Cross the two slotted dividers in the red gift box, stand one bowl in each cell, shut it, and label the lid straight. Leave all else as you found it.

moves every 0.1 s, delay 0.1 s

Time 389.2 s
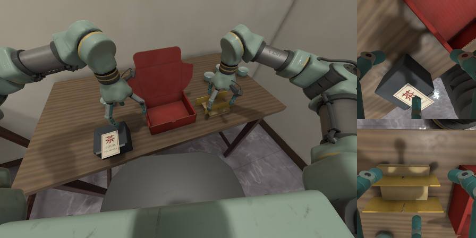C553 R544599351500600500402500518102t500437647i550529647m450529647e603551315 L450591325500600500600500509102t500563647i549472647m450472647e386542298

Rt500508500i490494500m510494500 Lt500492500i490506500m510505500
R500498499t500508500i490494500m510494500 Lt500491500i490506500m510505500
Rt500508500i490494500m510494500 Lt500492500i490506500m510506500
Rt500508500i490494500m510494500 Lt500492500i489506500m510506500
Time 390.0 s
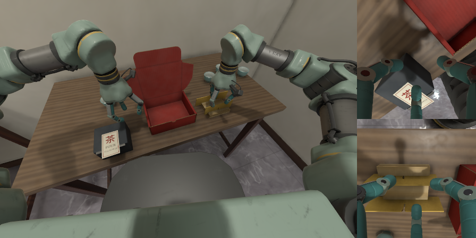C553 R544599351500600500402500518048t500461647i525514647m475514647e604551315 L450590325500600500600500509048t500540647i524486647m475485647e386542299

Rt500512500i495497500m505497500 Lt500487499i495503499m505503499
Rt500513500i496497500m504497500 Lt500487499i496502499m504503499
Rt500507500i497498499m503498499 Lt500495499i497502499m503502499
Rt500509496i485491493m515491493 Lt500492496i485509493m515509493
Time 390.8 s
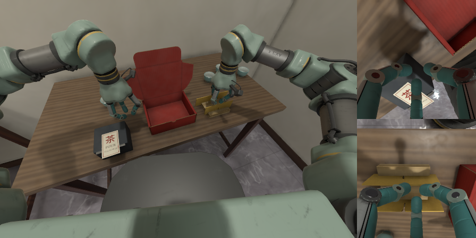C553 R544599351500600500402500518003t500486643i507504642m493504642e604551315 L450590325500600500600500509023t500522647i516490646m484491646e386542299

R499510499i511506505m489506505 Lt500498500i501500501m499499501
R499518499500501500500 Li502499501m498499501
R499521499
R500518499
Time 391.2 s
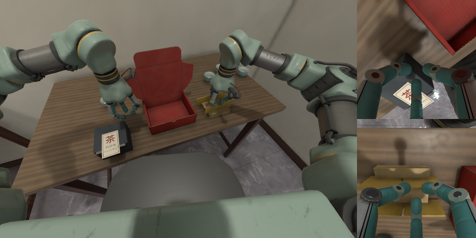C553 R544604351500600500402500519022t500481646i517509647m483509647e604555315 L450590325500600500600500509022t500520646i516491646m483490646e386542299

R500513499
R500509499
R500506499
R500503499t500504500i495498500m505498500
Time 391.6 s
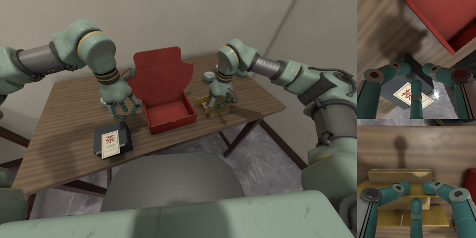C553 R544609351500600500402500519023t500481646i517510647m483510647e604557315 L450590325500600500600500509023t500520647i517490646m483490646e386542299

R500502499
Rt500504500i495497500m505497500
Rt500504500i495497500m505497500
Rt500504500i495497500m505497500
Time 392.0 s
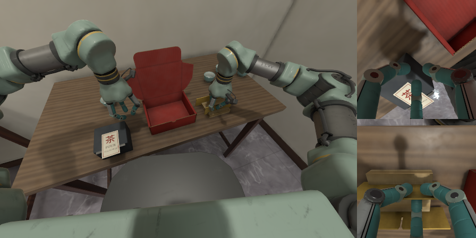C553 R544609351500600500402500519012t500486646i512507647m488507647e604558314 L450590325500600500600500509023t500520647i517490646m483490646e386542299

Rt500504501i495497500m505497500
Rt500504500i495497499m505497499
Rt500505500i499500499m501500499
Rt500506499
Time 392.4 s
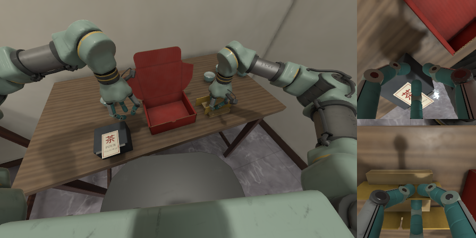C553 R544609351500600500402500519005t500490647i509504647m491506648e604558315 L450590325500600500600500509023t500520647i517490646m483490646e386542299

Rt500506499
R500498498t500503498i493496497m508494496
Rt500507495i487493493m515489491
Rt500511493i483490489m520486487
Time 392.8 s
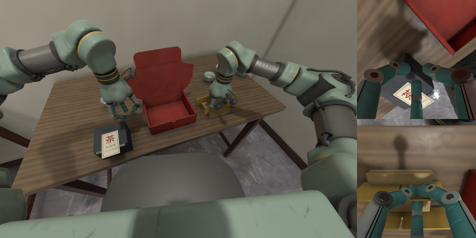C553 R544609350500600500402500519002t500492647i507503646m491506647e604558314 L450590325500600500600500509023t500520647i517490646m483490646e386542299

Rt500512493i484492490m519489488
Ri485494491m518489488
Rm517490489
Ri485494491m517489489
R500496499
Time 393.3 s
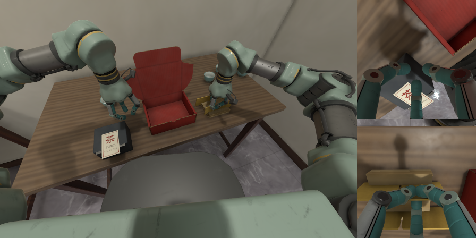C553 R544609350500600500402500519000t500492646i506502646m492505647e604558314 L450590325500600500600500509023t500520647i517490646m483490646e386542299

R500492499
R500479500500498500500
R501464502500496500500
R502449507500489500500i484495491
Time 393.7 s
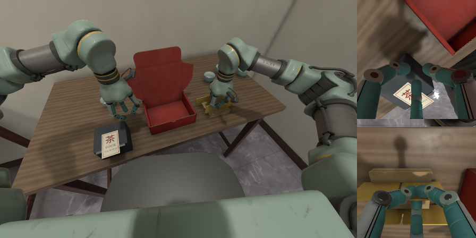C553 R544604351500600500401500517000t500492646i506502646m492505647e604554315 L450590325500600500600500509023t500520647i517490646m483490646e386542298

R504441514500481499500
R506440519500475499500
R507444520500472500500
R506458517500471500500
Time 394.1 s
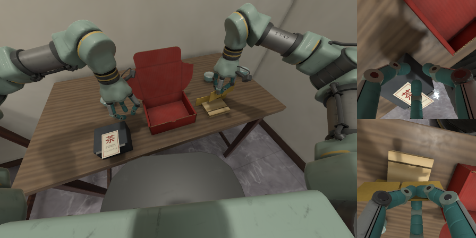C553 R546584357500600500400500491000t500492646i506503646m492505647e601539316 L450590325500600500600500509023t500520647i517490646m483490646e386542299

R505473513500470500500
R503488509500469500500
R502497507501468500500i484496490m517488488
R501505504501467500500
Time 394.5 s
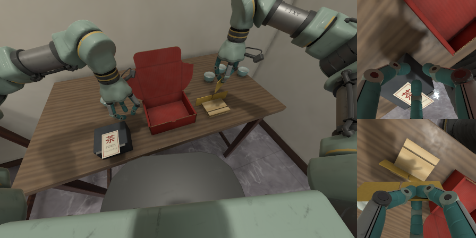C553 R547578361500600500410500456000t500492646i506503646m491505647e599532315 L450590325500600500600500509023t500520647i517490646m483490646e386542299

R502511503501467500500
R501516502500467500500
R501519502500467500500
R501521501500467500500
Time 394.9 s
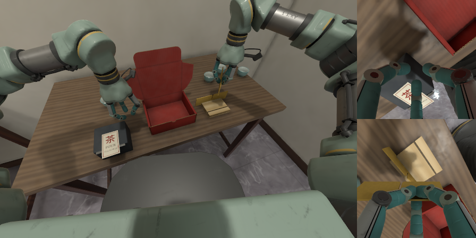C553 R547583362500600500435500424000t500492646i506503645m491505647e599533315 L450590325500600500600500509023t500520647i517490646m483490646e386542299

R501522500500467500500
R501523500500467500500t499511494i484497491
R501522501500467500500
R500516501500475500500t500512493i485492490m518490488
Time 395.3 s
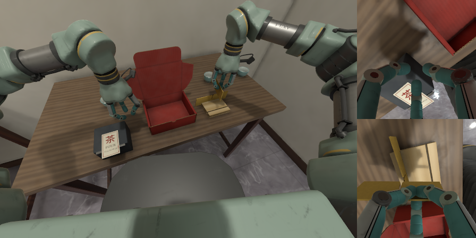C553 R548591363500600500469500405000t500492646i506503645m491505647e600536316 L450590325500600500600500509023t500520647i517490646m483490646e386542299

R500508500500486500500
hold
R500499498501499500500
hold
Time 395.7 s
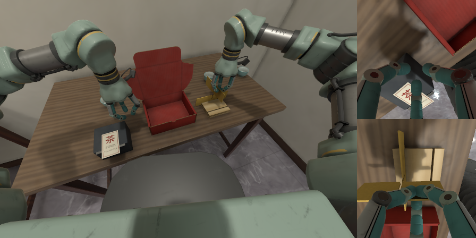C553 R548593363500600500482500402000t500492646i506502645m492505647e600537316 L450590325500600500600500509023t500520647i517490646m483490646e386542298

hold
R500503499499502502500
R499508500498503504500
R500514500
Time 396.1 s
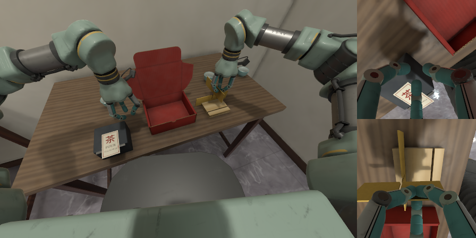C553 R548595363498600499480499402000t500492646i506502645m492505647e601539316 L450590325500600500600500509023t500520647i517490646m483490646e386542299

R500515500
R500517499
R499516499
R499517498
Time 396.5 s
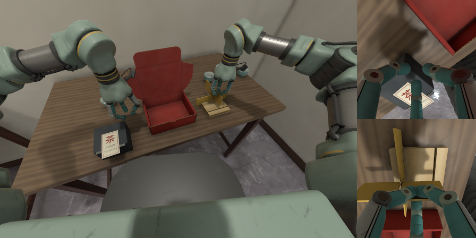C553 R548601363497600498479498402000t500492646i506502645m492505647e601543316 L450590325500600500600500509023t500520647i517490646m483490646e386542298

R500516499i484494490m517489489
R500513499
R500508499t500509495i488495493m513491492
R500503499t500503499i496498498m505497498
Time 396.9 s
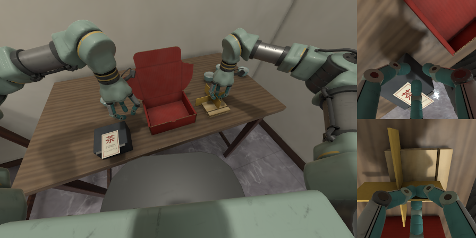C553 R548606363497600498479498402000t500492646i506502645m491505647e601546316 L450590325500600500600500509023t500520647i517490646m483490646e386542298

R500501499t500499500i501500500m500501500
Rt500498500i502501500m499501500
Rt500497499i502502499m498501499
Rt500496499i503502499m497502499
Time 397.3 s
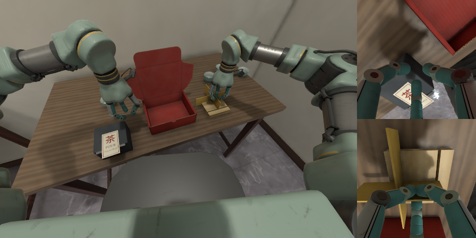C553 R548606363497600499479498402005t500490646i508503646m489506647e601546316 L450590325500600500600500509023t500520647i517490646m483490646e386542299

Rt500493500i506505500m495503499
Rt500495501i505504502m496502500
R500497498m498501500 L498496499
R500493498 L486486497
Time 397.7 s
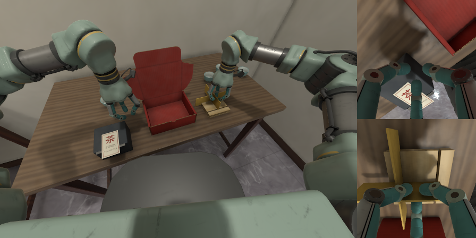C553 R548606363497600498479498402017t500484647i513507647m485509647e601546316 L450590325500600500600500509023t500520647i517490646m483490646e386542298

R500487499i501501500 L471475496
R499476504500502500500 L460466495
R496468510500504500500 L459465495
R490469517500509500500 L471475496
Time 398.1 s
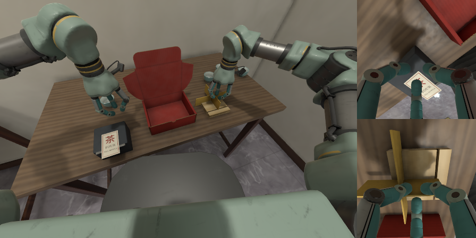C553 R547600365496600498477498403018t500483647i514508647m485509647e600542317 L439581324500600500600500509023t500520647i517490646m483490646e379535290

R483477520500514499500t500497500i503502500m497501500 L485487497500500500500
R476491513500521498500
R471501501501526497500
R467510490501528497500
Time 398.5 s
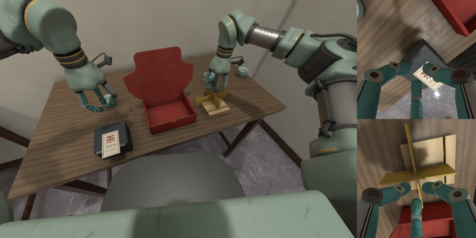C553 R540595370498600499457498410023t500481647i517510647m483510647e592540321 L435578324500600500600500509023t500520647i517490646m483490646e377533287

R466512484501527498500
R476509487501519499500
R488505493
R497500498500503500500
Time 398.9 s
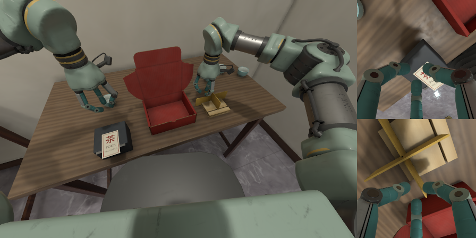C553 R531599366500600500436501423024t500480647i517510647m483510647e587543323 L436578324500600500600500509023t500520647i517490646m483490646e377533287

hold
hold
R502509499
R502518499
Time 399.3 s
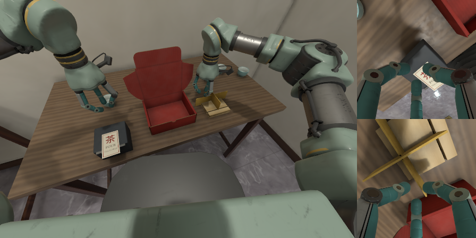C553 R531599366500600500435500424024t500480647i517510647m483510647e587543323 L435578324500600500600500509023t500520647i517490646m483490646e377533287

R502523499
R501519500
R501514500
R501510499
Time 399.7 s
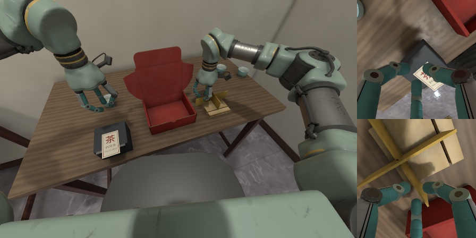C553 R531607366500600500435500424024t500480647i517510647m483510647e587548323 L435578324500600500600500509023t500520647i517490646m483490646e377533287

R501506499
R501504498t500505500i496498500m504498500
R500502499t500506500
R500501499t500506500i496497500m505498500
